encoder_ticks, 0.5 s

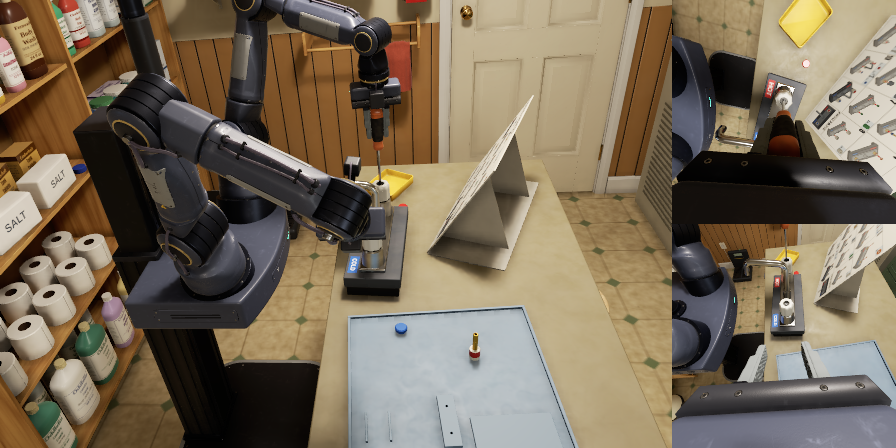R joints 22 10 1 98 23 83 63, 391 -250 284, -1 71 -71, 100 1 0, 48. L joints -22 15 -1 96 -19 78 -55, 414 146 294, 0 0 -100, 99 14 0, 29. Torso joints 575. Base. Camera 488 -1055 867, -13 81 -57, 99 10 -10
2302,2163,2056,3161,2308,2988,2765,48,1794,2218,2036,3135,1832,2934,1421,29,575,0,0,2048

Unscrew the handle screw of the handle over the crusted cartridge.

2302,2163,2056,3161,2308,2989,2766,48,1718,2215,1944,3147,1855,2917,2186,0,574,0,0,2048
